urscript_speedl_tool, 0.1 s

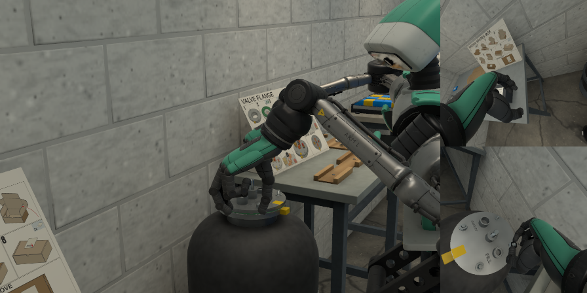R 98 459 1489, 0 100 0, -100 0 -2, 5, tips 18 32 107, 18 60 108, 6 44 67, -10 41 59, -22 40 54. L 34 336 851, 1 100 1, 99 -1 -16, 44, tips 15 -17 125, 24 -76 125, 6 -77 125, -10 -40 66, -22 -39 60. Base. Camera 567, -1 26 97, 100 3 0

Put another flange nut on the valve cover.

speedl(in_tool([-0.101, 0.113, 0.028, 0.00, -0.05, 0.03]), a=5) # right
rq_move(248) # right
set_thumb([0.000, 0.000, 0.000]) # right
set_index([0.000, 0.000, 0.000]) # right
set_middle([0.000, 0.000, 0.000]) # right
set_ring([0.000, 0.000, 0.000]) # right
set_little([0.000, 0.000, 0.000]) # right
speedl(in_tool([0.000, 0.000, 0.000, 0.00, 0.00, 0.00]), a=5) # left
rq_move(138) # left
set_thumb([0.000, 0.000, 0.000]) # left
set_index([0.000, 0.000, 0.000]) # left
set_middle([0.000, 0.000, 0.000]) # left
set_ring([0.000, 0.000, 0.000]) # left
set_little([0.000, 0.000, 0.000]) # left
set_base([0.000, 0.000, 0.00])
